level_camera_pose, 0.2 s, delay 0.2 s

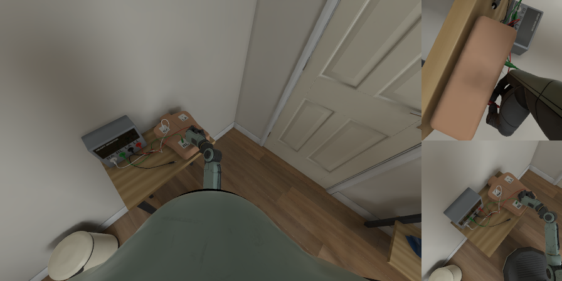R -86 657 572, 12 27 95, -99 -4 13, 0, tips 19 45 129, 25 68 132, 8 54 75, -14 52 67. Base. Camera 749, 0 80 60, 100 0 0
R478664393512527595401496513000t500500500i500500500m500500500r500500500 B500500500

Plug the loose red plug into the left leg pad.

R478664392512527595401496513000t500497500i499503500m500500499
